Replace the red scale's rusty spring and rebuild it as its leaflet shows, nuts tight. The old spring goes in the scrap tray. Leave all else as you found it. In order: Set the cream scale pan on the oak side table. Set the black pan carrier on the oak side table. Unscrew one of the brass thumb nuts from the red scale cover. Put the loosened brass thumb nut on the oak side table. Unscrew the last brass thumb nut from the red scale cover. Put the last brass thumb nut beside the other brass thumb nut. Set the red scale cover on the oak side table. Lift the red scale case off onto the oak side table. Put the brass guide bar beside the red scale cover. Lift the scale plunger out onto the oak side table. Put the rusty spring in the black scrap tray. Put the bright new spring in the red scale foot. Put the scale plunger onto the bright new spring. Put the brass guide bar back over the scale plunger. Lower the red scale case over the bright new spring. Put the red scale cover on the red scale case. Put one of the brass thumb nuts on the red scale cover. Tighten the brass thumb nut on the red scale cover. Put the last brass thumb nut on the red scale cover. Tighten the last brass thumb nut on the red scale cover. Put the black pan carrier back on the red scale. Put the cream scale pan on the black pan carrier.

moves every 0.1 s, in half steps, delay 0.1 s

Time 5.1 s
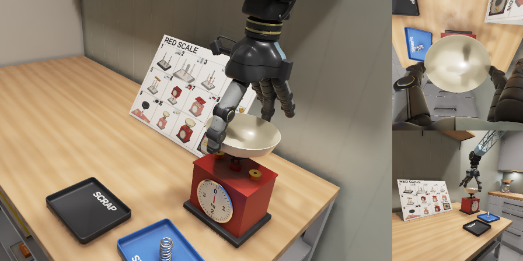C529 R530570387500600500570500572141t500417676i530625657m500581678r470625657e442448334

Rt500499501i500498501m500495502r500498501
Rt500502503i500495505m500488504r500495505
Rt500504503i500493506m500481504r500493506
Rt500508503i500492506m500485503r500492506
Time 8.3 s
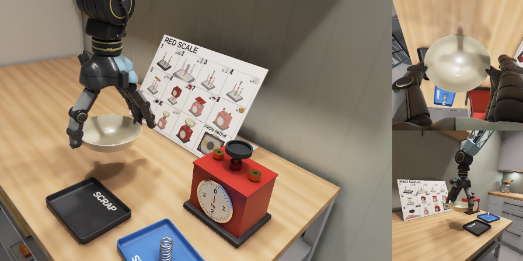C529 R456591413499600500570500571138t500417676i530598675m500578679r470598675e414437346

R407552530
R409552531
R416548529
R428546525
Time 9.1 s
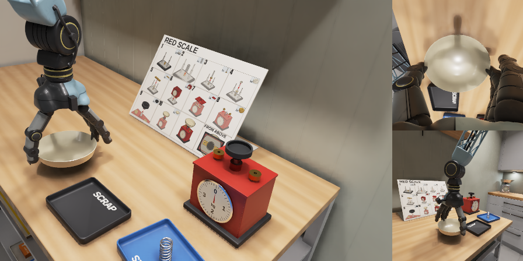C529 R428612422499600500570500572138t500417676i530598675m500578679r470598675e407445364

R502516500
hold
hold
R500500500t500508502m500489502
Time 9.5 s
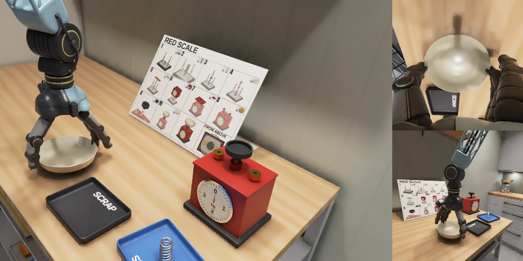C529 R428614422499600500570500572138t500417676i530598675m500578679r470598675e408446365

R500500500500498500500t500503501m500496501
Rt500499500m500501500
R500500500
Rt500499500
Rt500499500m500500501
Rt500497501m500503501
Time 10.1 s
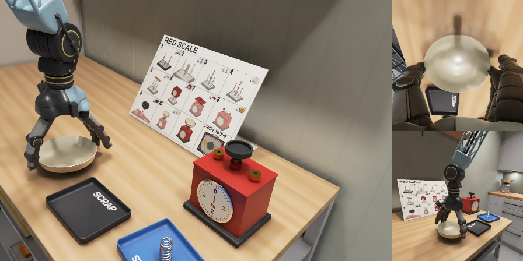C529 R428614422499600500569500572142t500415676i530598675m500580678r470598675e408446365

Rt500493500i500509495m500509500r500509495
R500484500i500515491m500509499r500515491
R500456500i500516490r500516490
R508436497t500505500i500519485m500495500r500519485
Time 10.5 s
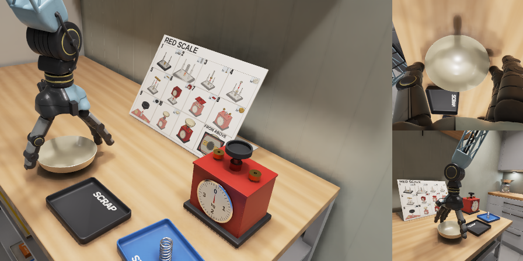C529 R428612422499600500569500572152t500408676i530608670m500589678r470608670e408446365

R521432492t500510500i500514489m500490500r500514489
R545444485t500512500m500489500
R570456477t500509499m500490499
R591466469t500506500m500490500
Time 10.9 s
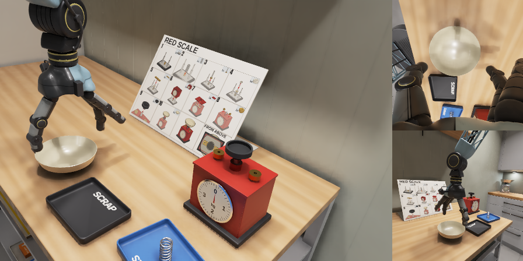C529 R435600420499600501569500572137t500419676i530625657m500578679r470625657e406439355

R599468466t500505500m500490500
R599468464t500505500m500489500
R599468464t500507500m500489500
R601468466500502498500t500508500m500489500
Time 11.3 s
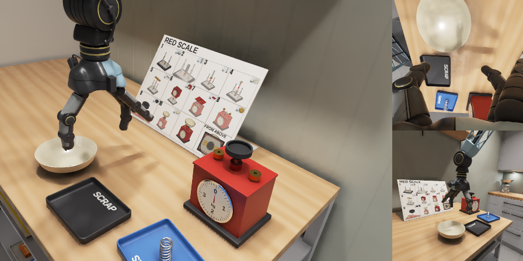C529 R454593413499600501569500572118t500425676i530625657m500566678r470625657e413438348

R599468466t500509500m500489500
R599468466502500498500t500509500m500488500
R599468466t500509500m500488500
R599468466t500509499m500489500
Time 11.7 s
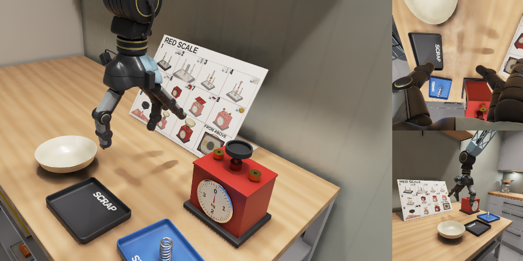C529 R475586406500600501569499572095t500434676i530625657m500552678r470625657e419438342

R597468468t500509499m500495500
R599468466t500509500m500496500
R601468466t500510500
R601468466t500510500
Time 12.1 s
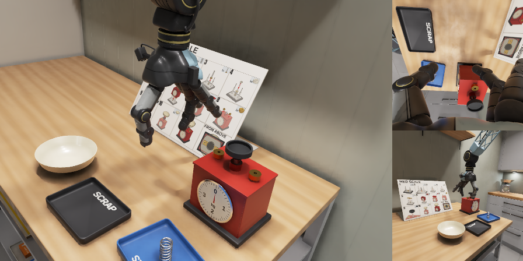C529 R496579399500600501569499572078t500443676i530625657m500545678r470625657e426439338

R599468466502502498500t500505500
R599470466i500499501m500494499r500499501
R599472464500500498500t500501500i500499500m500499500r500499500e544520481
R591482469500500498500t500504500m500501500
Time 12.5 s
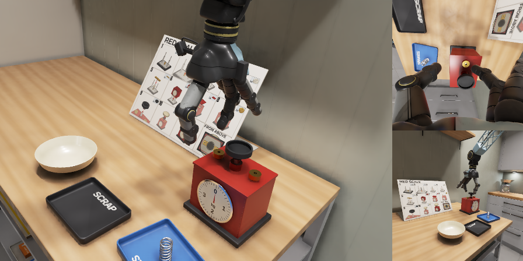C529 R516573392501600502570498572069t500450676i530625657m500541678r470625657e434442335

R578488474m500498500
R550494481t500507499i500499500m500491498r500499500
R523496492t500502500i500505495m500501500r500505495
Rt500501500i500503497r500503497
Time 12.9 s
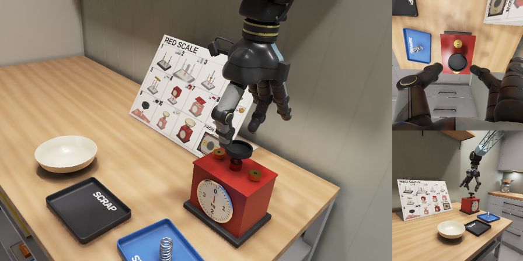C529 R530571387501600502570498572060t500454676i530617663m500537677r470617663e442447332

R498500500500500498500i500504497r500504497
hold
hold
R500518500i500505496r500505496
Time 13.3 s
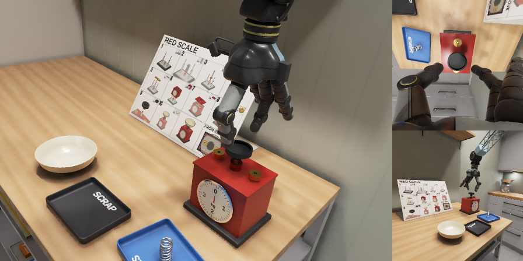C529 R530571387502600502570498572065t500454676i530619662m500543678r470619662e442447332

R500536502i500505495r500505495
R500542502i500504496r500504496
R500532502t500502500m500498500
R500522498t500505500m500495500
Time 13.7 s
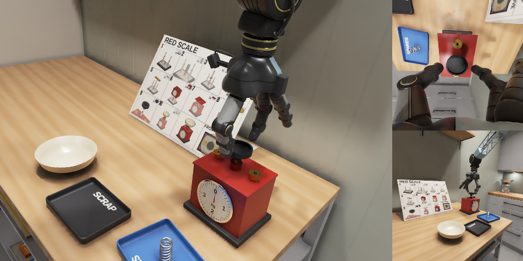C529 R530577387502600502570498571065t500454676i530624657m500543678r470624657e444449334

R500518500t500509500m500491500
R500510500t500511500m500489500
R498504500500498500500t500502500i500499501m500497500r500499501
Rt500504499i500496504m500493498r500496504
